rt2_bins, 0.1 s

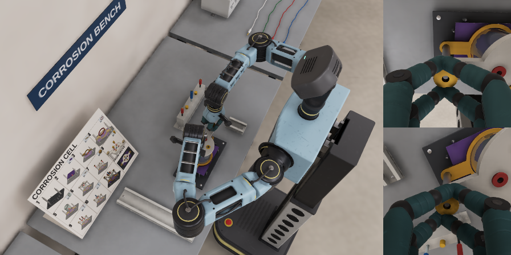R 363 35 1014, 0 0 -100, 29 96 0, 0, tips 20 1 126, 19 8 132, -19 -2 127, -19 -9 132. L 345 220 1014, 0 0 -100, 11 -99 0, 0, tips 20 0 127, 19 -7 132, -19 -5 131, -19 1 128. Base. Camera 49 750 2329, 25 -43 -87, -84 -54 3

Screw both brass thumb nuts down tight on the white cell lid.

0 128 128 128 128 128 86 255 128 128 128 128 128 128 128 128 128 128 128 128 128 128 128 128 128 86 255 128 128 128 128 128 128 128 128 128 128 128 129 128 128 128
